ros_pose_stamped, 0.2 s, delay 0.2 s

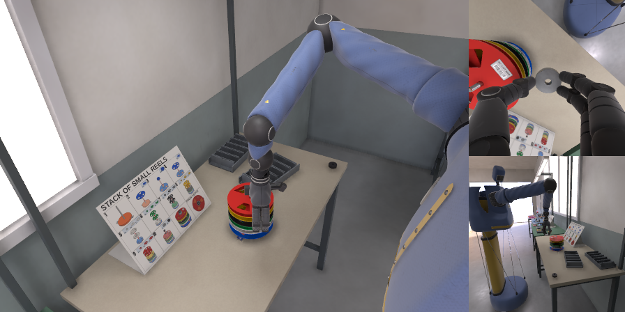R 599 -115 178, 2 1 -100, -55 84 0, 41, tips 0 -32 176, 15 32 177, -15 30 178. Base. Camera 208 611 1040, 45 -68 -58, -85 -52 -4
pose: {position: {x: 0.5991, y: -0.1151, z: 0.1777}, orientation: {x: -0.285, y: 0.958, z: 0.001, w: 0.010}}
gripper: {position: 0.0408}
thumb: {thumb_x: 0.0000, thumb_y: -0.0323, thumb_z: 0.1758}
index: {index_x: 0.0152, index_y: 0.0316, index_z: 0.1774}
middle: {middle_x: -0.0152, middle_y: 0.0303, middle_z: 0.1776}
base: {forward: 0.0000, left: 0.0000, turn_left: 0.000}

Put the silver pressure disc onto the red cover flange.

pose: {position: {x: 0.6716, y: -0.1956, z: 0.2208}, orientation: {x: -0.234, y: 0.972, z: 0.003, w: 0.001}}
gripper: {position: 0.0260}
thumb: {thumb_x: 0.0000, thumb_y: -0.0201, thumb_z: 0.1727}
index: {index_x: 0.0152, index_y: 0.0218, index_z: 0.1754}
middle: {middle_x: -0.0152, middle_y: 0.0214, middle_z: 0.1753}
